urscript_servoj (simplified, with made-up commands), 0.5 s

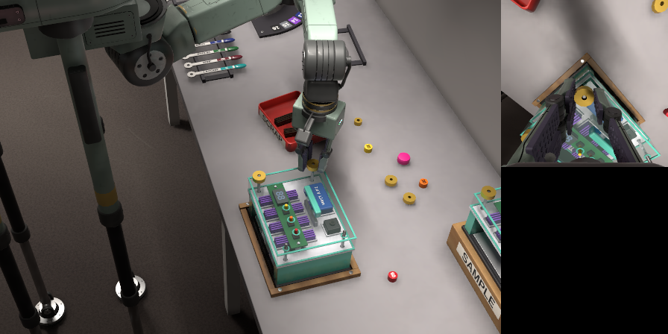R joints -15 101 74 119 73 98 25, 504 -292 127, 0 0 -100, 74 -67 0, 23. Torso joints 618. Base. Camera 110 -1181 1135, 20 66 -73, 96 -28 0
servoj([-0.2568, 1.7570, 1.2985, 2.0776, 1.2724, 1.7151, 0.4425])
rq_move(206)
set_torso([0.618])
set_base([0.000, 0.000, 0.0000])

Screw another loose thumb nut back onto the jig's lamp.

servoj([-0.2513, 1.7494, 1.2939, 2.0797, 1.2789, 1.7220, 1.5237])
rq_move(226)
set_base([0.000, 0.000, -0.0002])
